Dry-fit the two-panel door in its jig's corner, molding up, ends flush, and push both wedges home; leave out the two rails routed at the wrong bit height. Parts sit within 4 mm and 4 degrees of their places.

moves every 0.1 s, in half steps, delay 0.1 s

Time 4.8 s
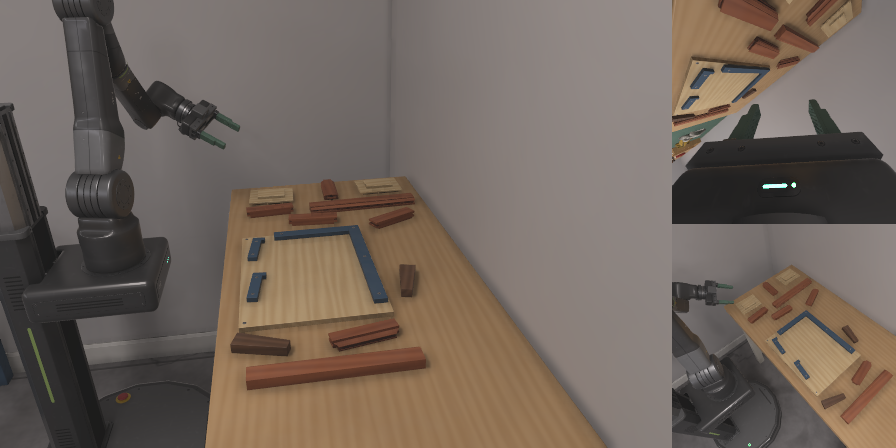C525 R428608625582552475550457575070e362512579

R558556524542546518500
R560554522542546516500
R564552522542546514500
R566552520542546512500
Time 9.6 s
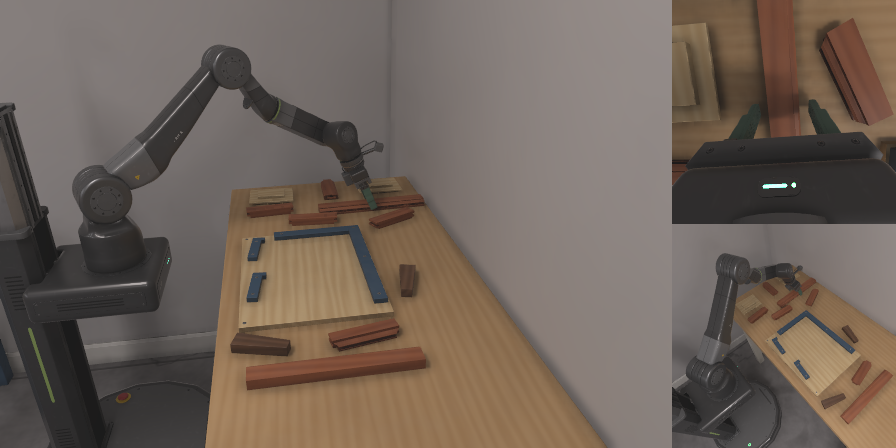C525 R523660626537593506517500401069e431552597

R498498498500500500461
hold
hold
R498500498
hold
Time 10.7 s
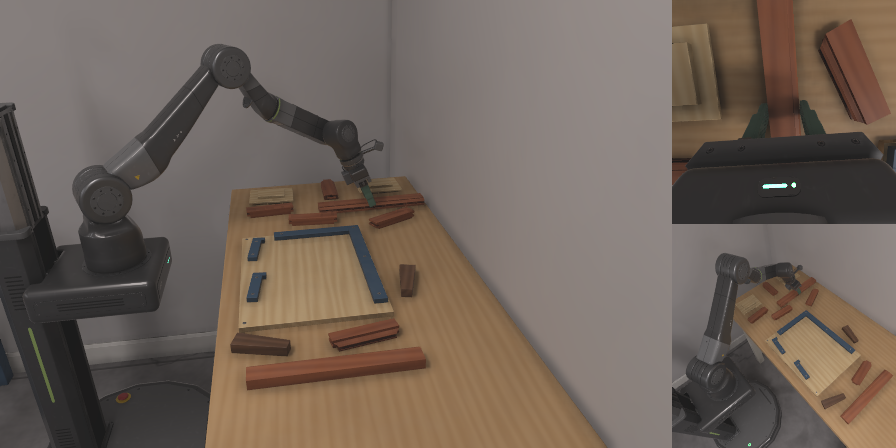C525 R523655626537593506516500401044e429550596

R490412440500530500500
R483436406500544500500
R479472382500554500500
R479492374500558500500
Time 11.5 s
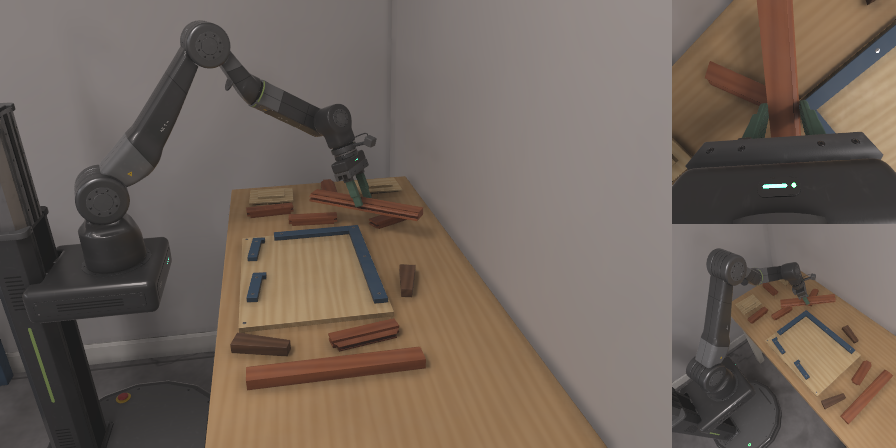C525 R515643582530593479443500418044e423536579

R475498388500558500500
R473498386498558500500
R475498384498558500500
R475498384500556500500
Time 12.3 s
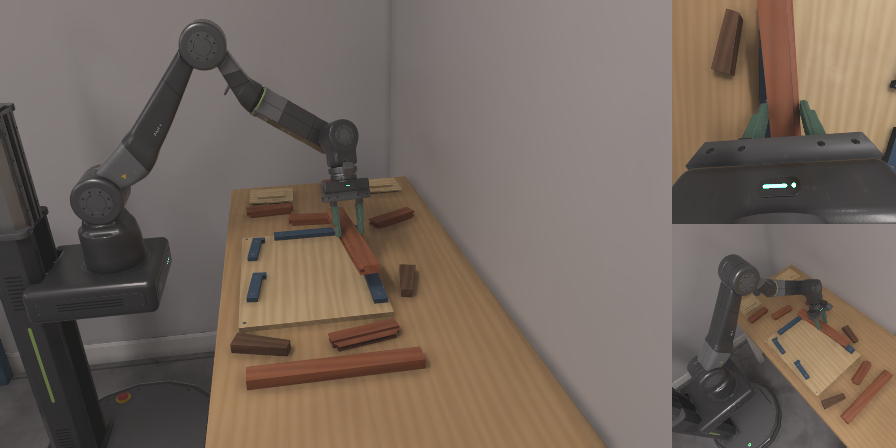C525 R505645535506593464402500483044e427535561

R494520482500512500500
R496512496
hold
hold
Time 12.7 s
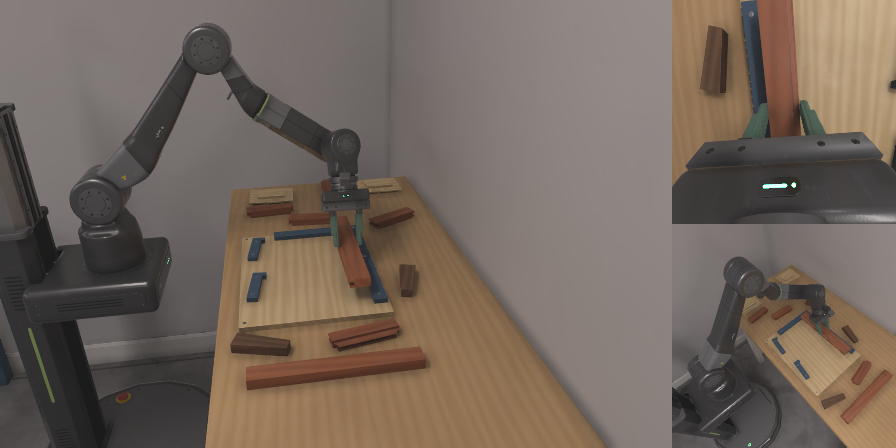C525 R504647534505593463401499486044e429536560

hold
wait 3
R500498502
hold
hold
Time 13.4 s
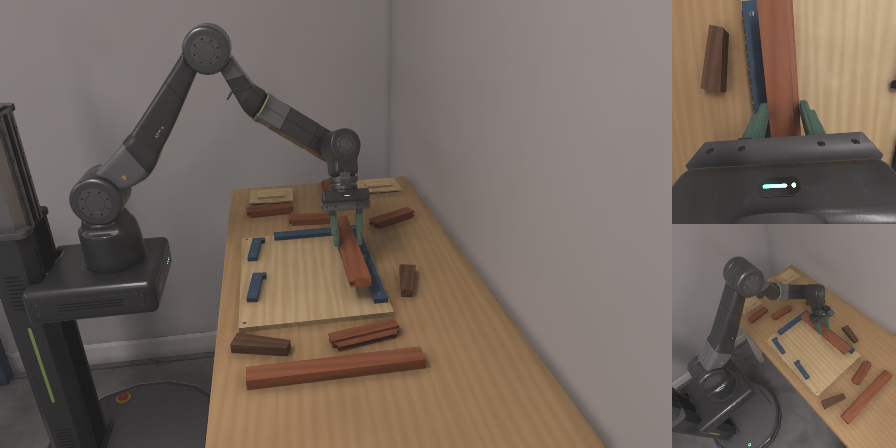C525 R504647534505593463401499486044e429536561

hold
R496506502
R496514502500502498500
R498514502
R498512502
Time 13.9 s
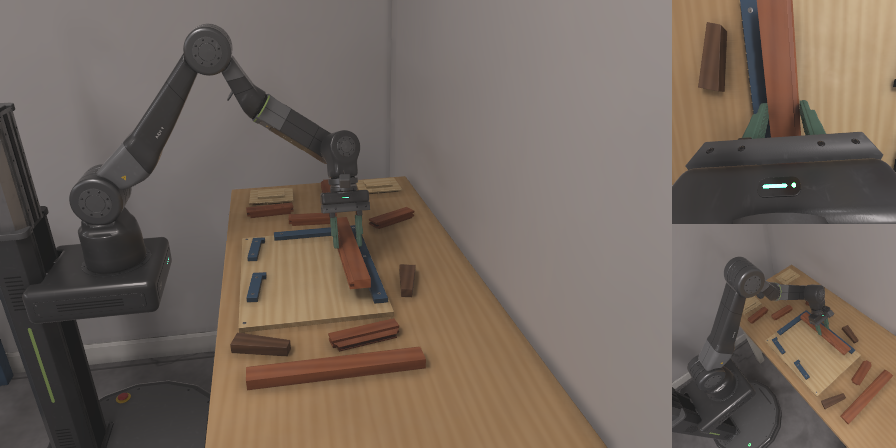C525 R504650535505593463401500487044e430537561

R498520502
R498528500
R498526500
R498518500
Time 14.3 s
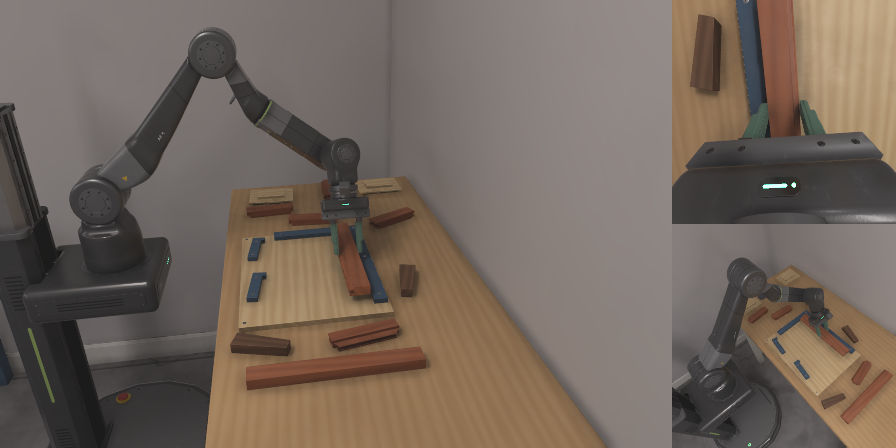C525 R504655535505593463401500487044e433540561

R500508502
R502500506
R504498510
R504498510
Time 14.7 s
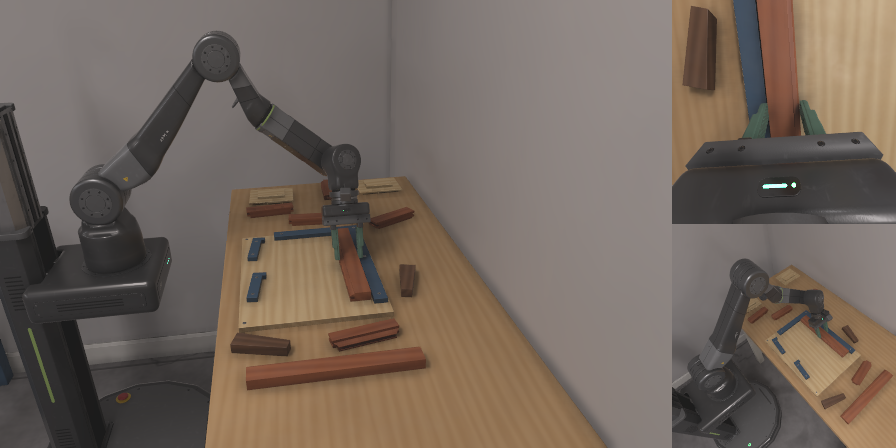C525 R505657536505593463401500487044e434541562

R502498506
hold
hold
R502498504500500500510
hold
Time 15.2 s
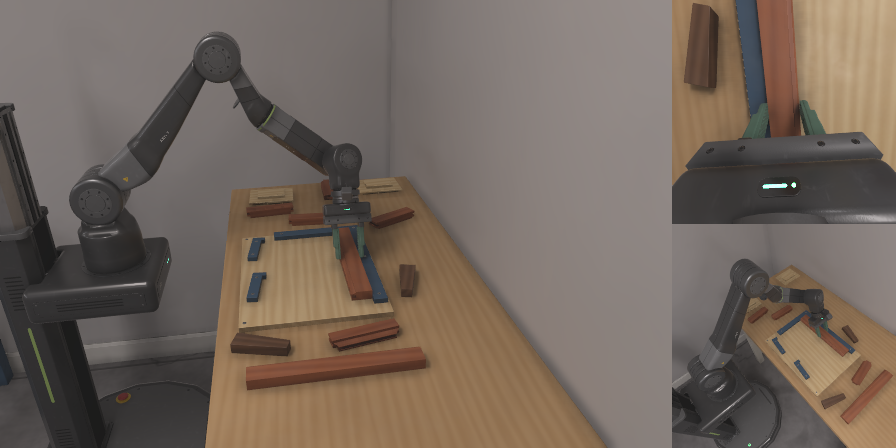C525 R505657536505593463401500487044e434541562

hold
R500500504
hold
hold
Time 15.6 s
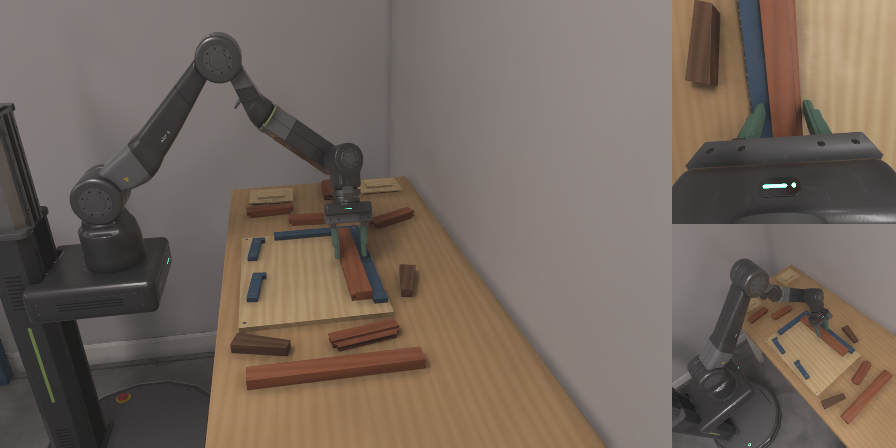C525 R506657537505593463401500487054e434542563

R496476500
R494452504500496500514
R486436518502472500500
R478438536506444502500
R470456552506430502500
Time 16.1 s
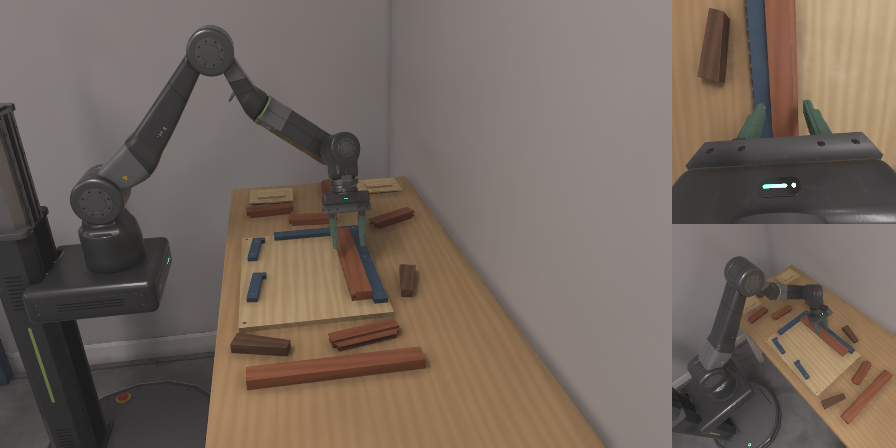C525 R504647540510593465404500472054e425533563

R464478558506424502500
R462492560504422504500
R462498560504422504500
R462500558504422506500
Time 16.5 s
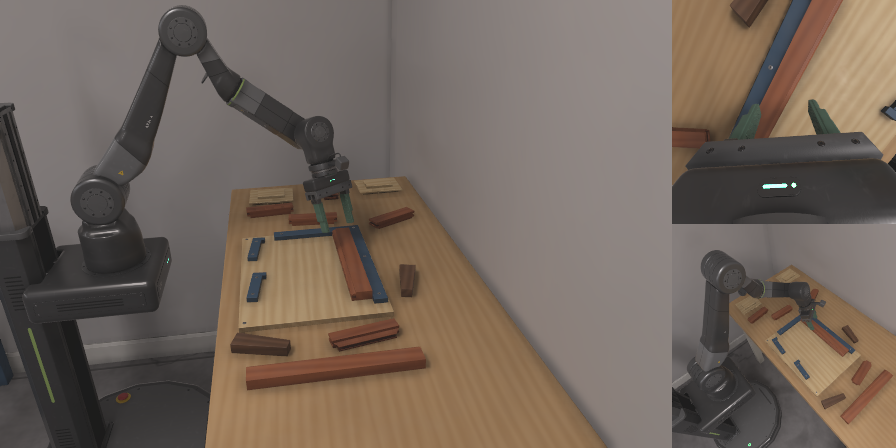C525 R497642552524595479435500424068e413525564

R464498556504422506500
R464498554502422506500
R462500554500422508500
R462500552500422508500
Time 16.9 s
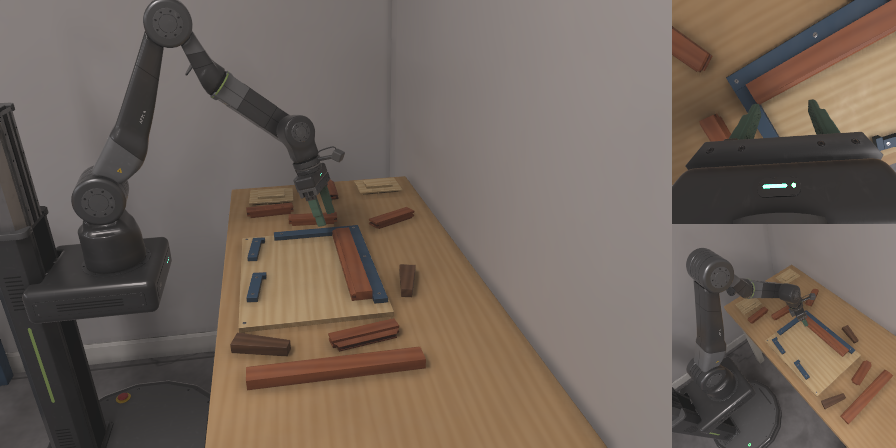C525 R488642566527596498495499400068e407521565

R462500550500422506500
R462498548500420506500
R460498548498420506500
R462498548496422506500
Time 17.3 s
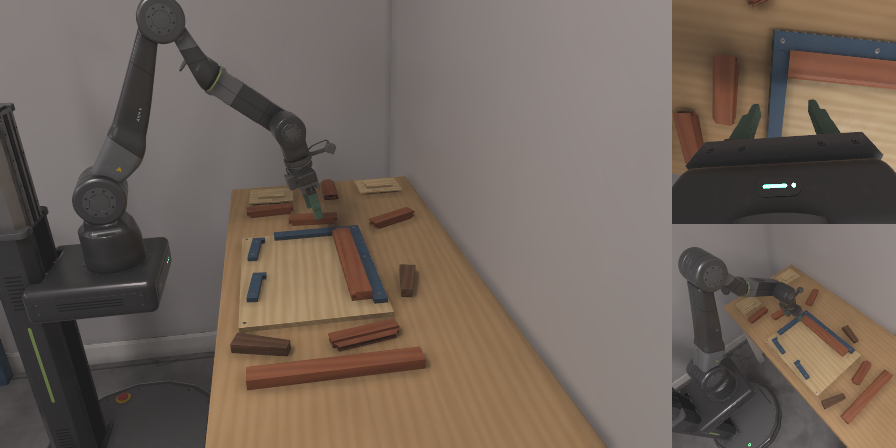C525 R482643576521597510545500411068e404520566

R462500546496422506500
R462500544496420504500
R462500544494420504500
R462498544494422502500
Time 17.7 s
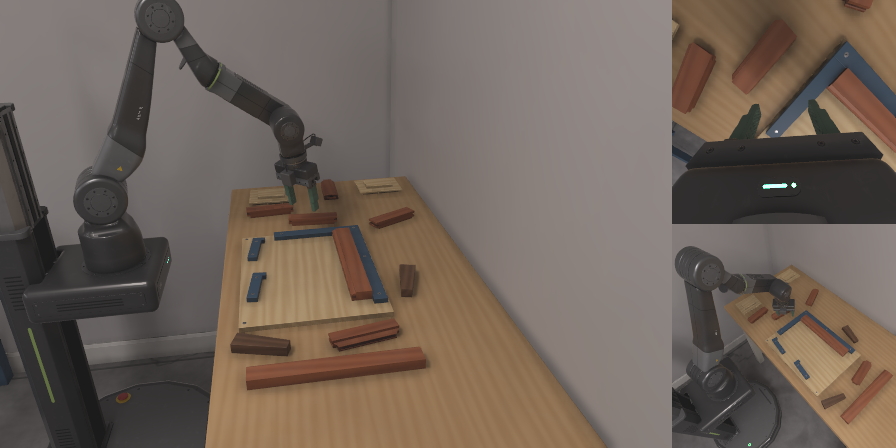C525 R474643587509598516588500452068e403520569

R462498544494422502500
R462498542494422500500
R462500542494422500500
R462500544494422500500
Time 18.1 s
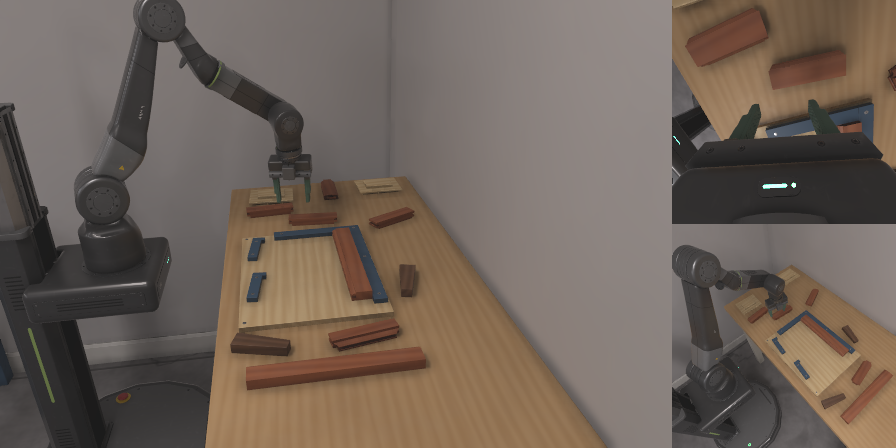C525 R466643596499599513600499509068e401520574

R462498544496422498500
R462498544496422496500
R462498544496422496500
R462500546496422496500
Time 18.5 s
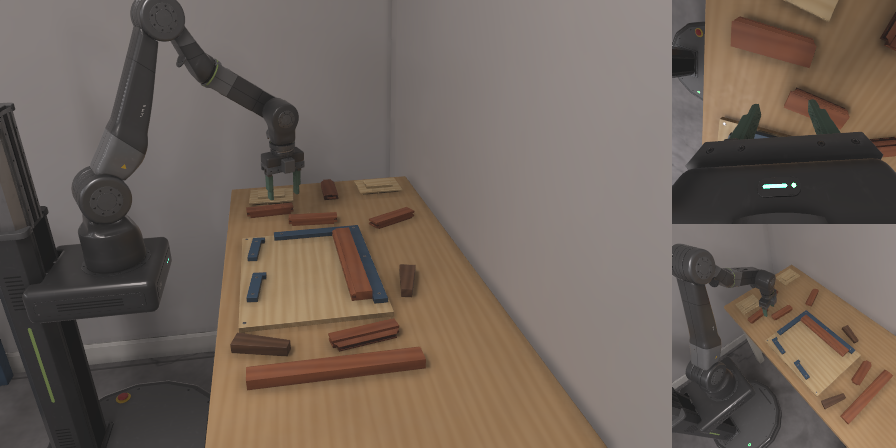C525 R457643608495600506572500569068e398521579

R462502548496422496500
R460508550498422494500
R462516548500424494500
R470534538500426494500
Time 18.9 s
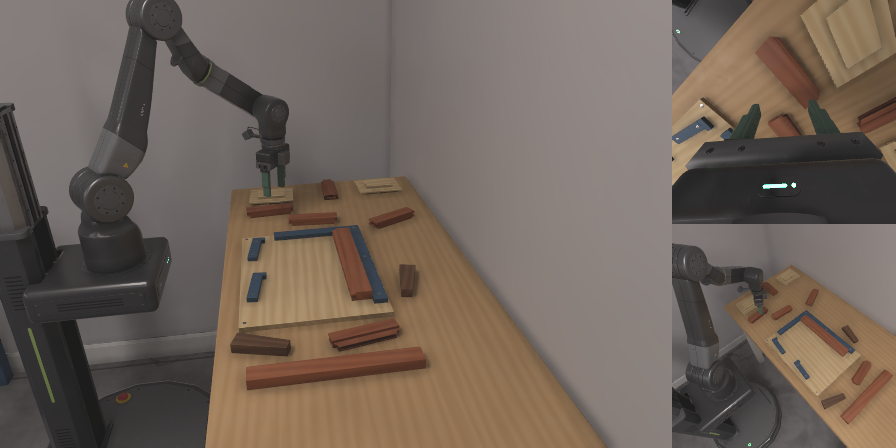C525 R450644618496600501528500596068e394521586

R480548526500432494500
R490546512500450496500
R496532502500468498500
R498516498502484500500
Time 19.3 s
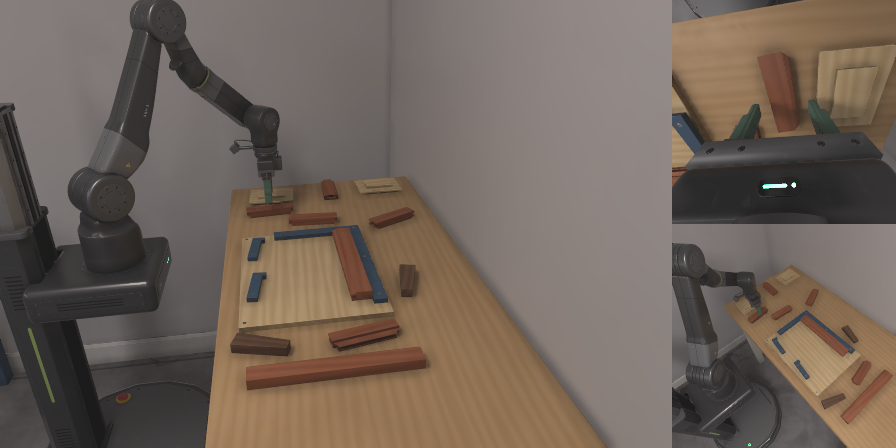C525 R447654623500600499484501599068e396525592

hold
hold
hold
R500498498
hold
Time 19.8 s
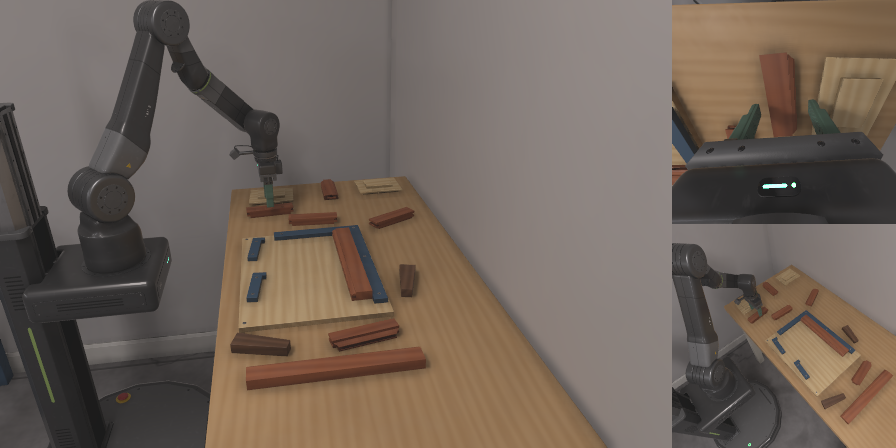C525 R447655623500600500480500598068e396525592

R500498496
hold
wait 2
R498510496
R498524496
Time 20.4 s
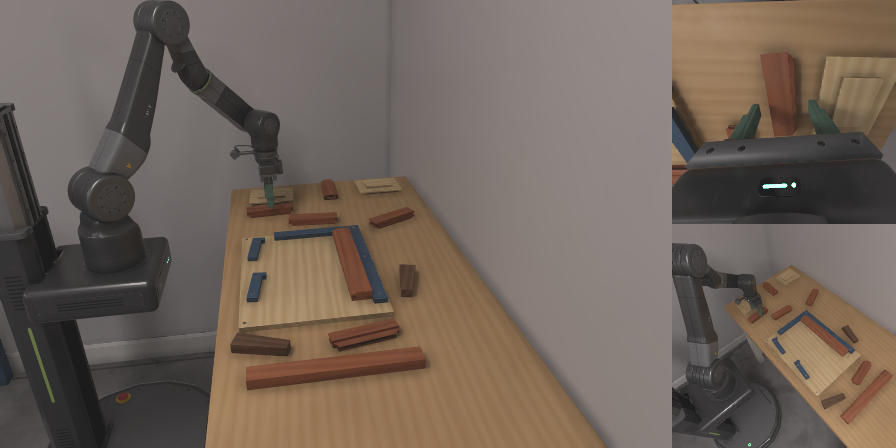C525 R447656623500600500480500598068e397525593

R498528496500500498500
R498526496
R498520496
R498512496
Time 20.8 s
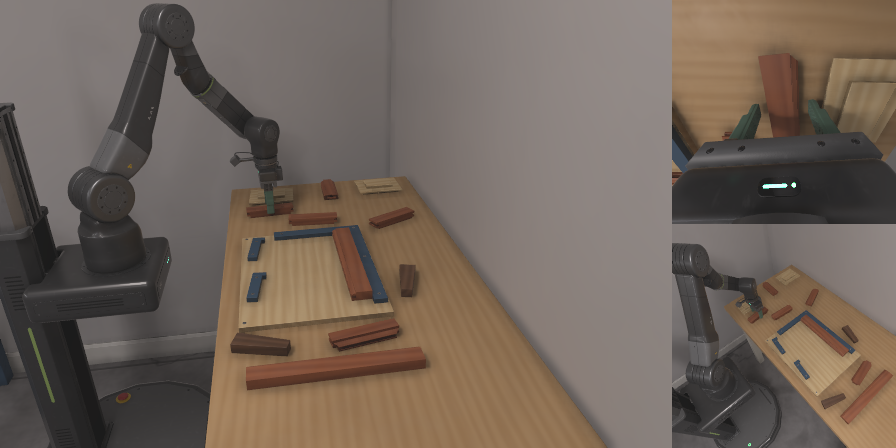C525 R447661622500600500480500598068e399528596

hold
hold
R500498498500500500461
R500500498
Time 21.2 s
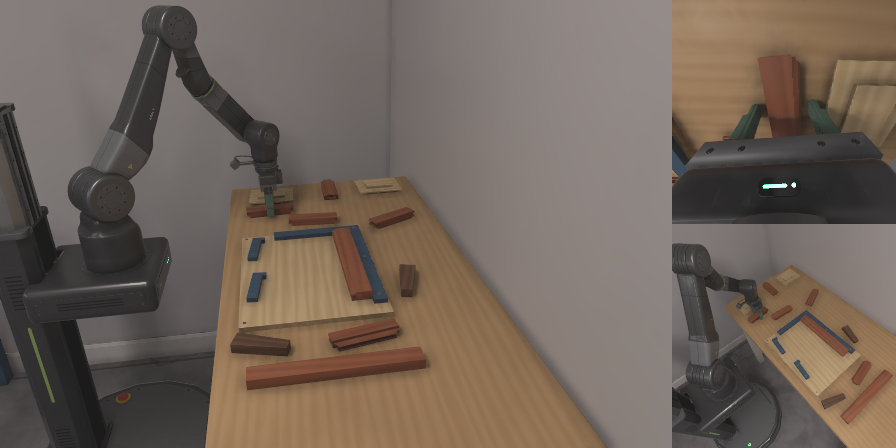C525 R447662622500600500480500598068e400528596

hold
hold
hold
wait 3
R498476498
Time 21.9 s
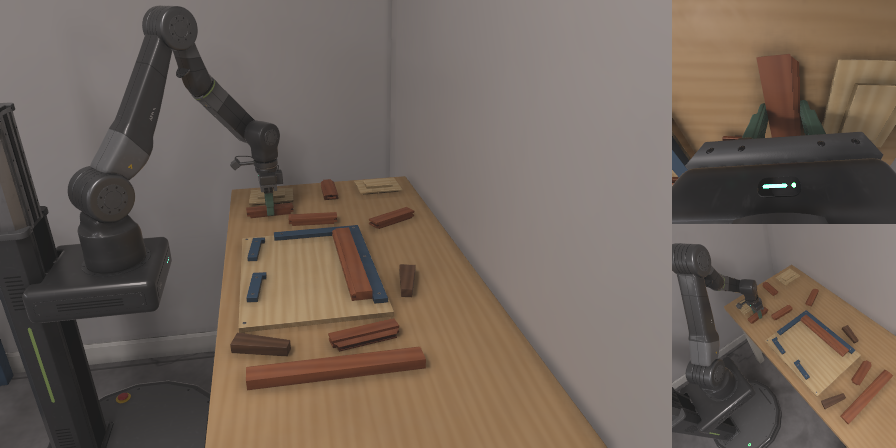C525 R447662622500600500480500598044e400528596

R500452496500504500500
R504432486500524500500
R512428474500546500500
R520442460500564500500
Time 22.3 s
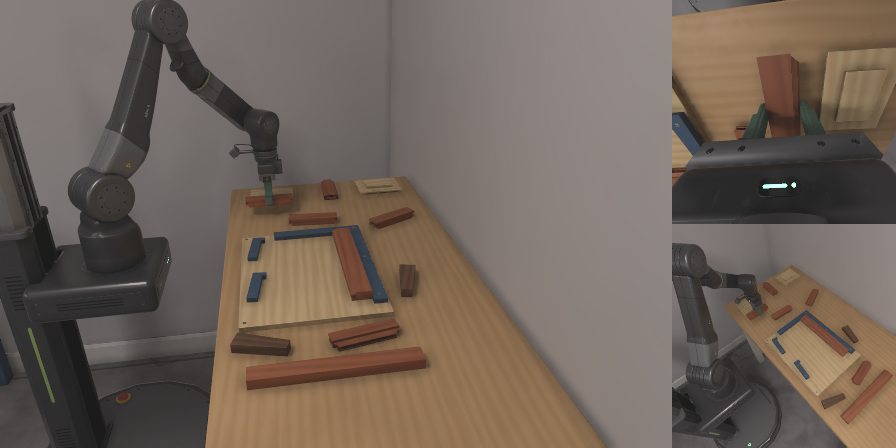C525 R448650619500600500498500600044e394522588

R526464448500574500500
R528482444500576500500
R528492444500576500500
R526498446500576500500
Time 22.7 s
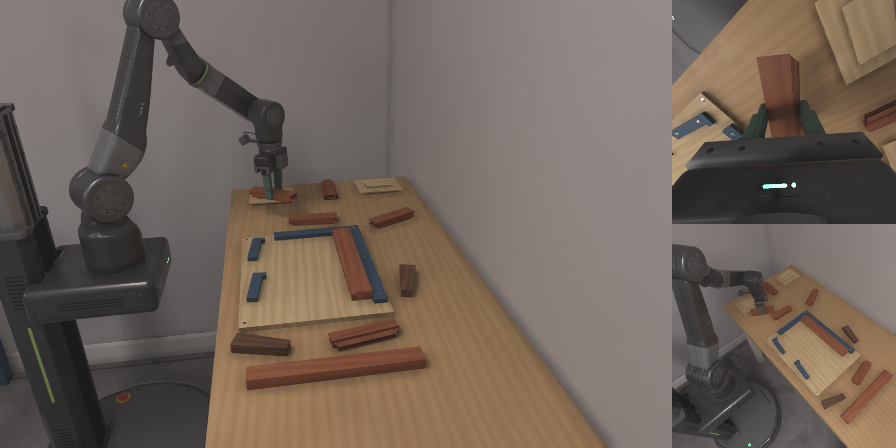C525 R455645607500600500558500581044e395520581

R526498448500576500500
R526498448498578500500
R526498450498578500500
R524500450500576500500
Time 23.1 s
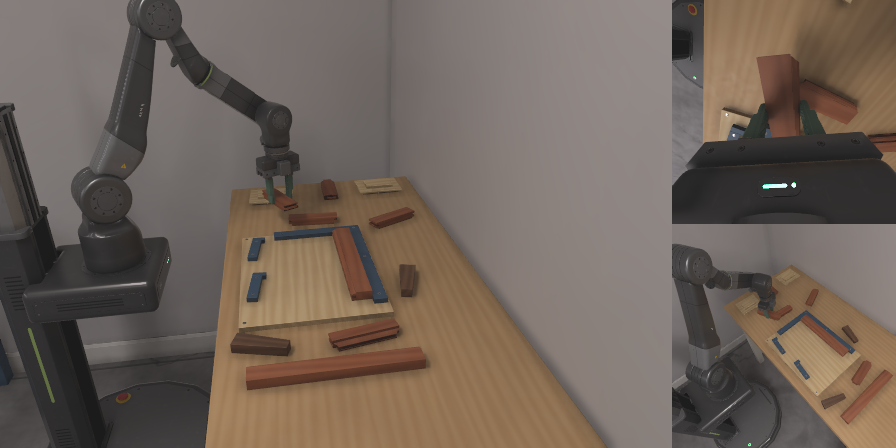C525 R460645597500600500591500542044e398520577

R524500450500576500500
R524498450500576500500
R524498452498576498500
R524498450498578500500
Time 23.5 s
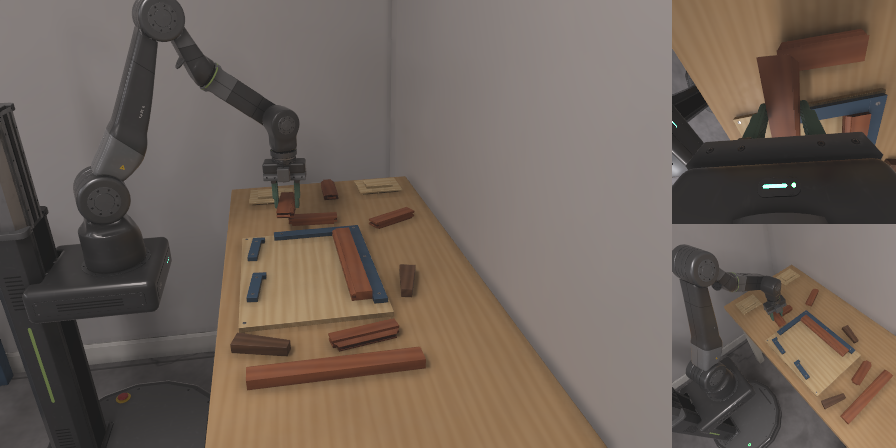C525 R465645586500600500599500485044e401520573

R524498450500578500500
R526498448500576500500
R526498448500576500500
R528500446500578500500
